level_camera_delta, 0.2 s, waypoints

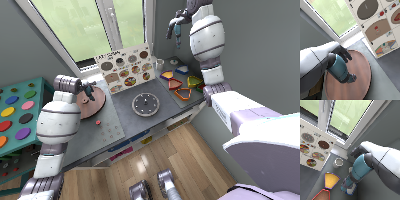R 160 349 715, 0 100 0, -37 1 93, 119, tips 21 -14 152, 30 130 154, 6 130 155. L -417 573 424, 0 100 -1, 49 -1 -87, 60, tips 22 -18 153, 34 -98 155, 9 -98 155. Base. Head -22 56. Camera 673, 0 83 55, 100 0 0

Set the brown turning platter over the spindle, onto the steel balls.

R500500500500500501500t500500500 L424524498501502501501t500500500i500499500m500500500 B500500500 E501500
